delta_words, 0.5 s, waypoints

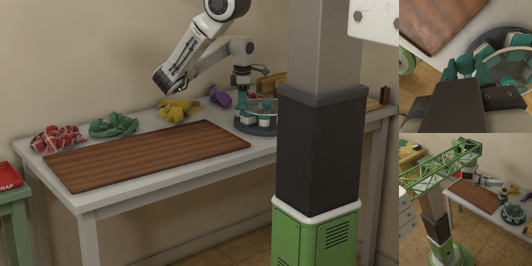R 147 685 2029, -1 100 -1, 0 1 100, 38. Base. Camera 810, -1 37 93, 100 3 0

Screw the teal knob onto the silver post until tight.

R right 89 up 18 away 86 tipaway 1 ccw 10 close 11 B500500500
